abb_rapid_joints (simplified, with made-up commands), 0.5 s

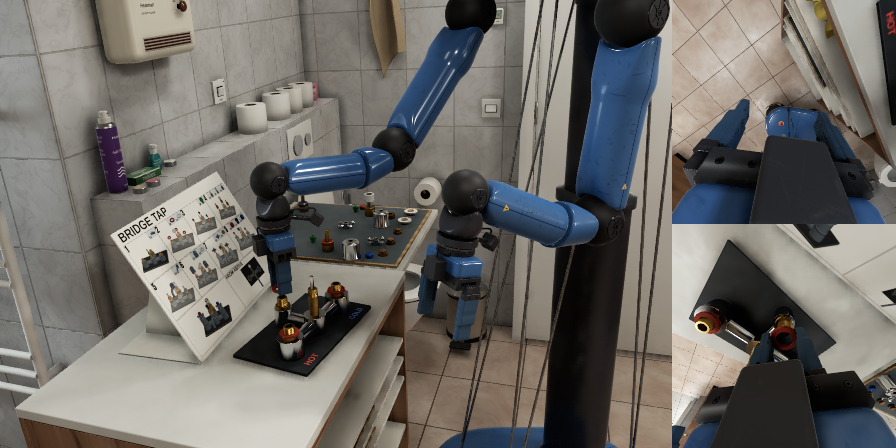R joints -10 36 61 0 -97 12, 634 -116 1003, 0 0 -100, -2 -100 0, 35. L joints 0 1 117 0 -106 0, 464 215 1027, 20 0 -98, 0 -100 0, 94. Torso joints 831. Base. Camera 1003 980 1564, -39 -85 -36, -90 44 -7
T_ROB_R: MoveAbsJ [-10.2,36.3,60.7,0.1,-97.2,11.5], v10, fine, tool0;
T_ROB_R: g_MoveTo 34.6;
T_ROB_L: MoveAbsJ [0.0,0.6,116.8,0.1,-105.9,0.2], v10, fine, tool0;
T_ROB_L: g_MoveTo 94.0;
Set_torso [831.1];
Set_base [0.0,0.0,0.0];

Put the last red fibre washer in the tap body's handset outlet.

T_ROB_R: MoveAbsJ [-10.2,36.4,57.0,0.1,-93.5,11.5], v50, fine, tool0;
T_ROB_R: g_MoveTo 29.8;
Set_base [0.0,0.1,0.0];
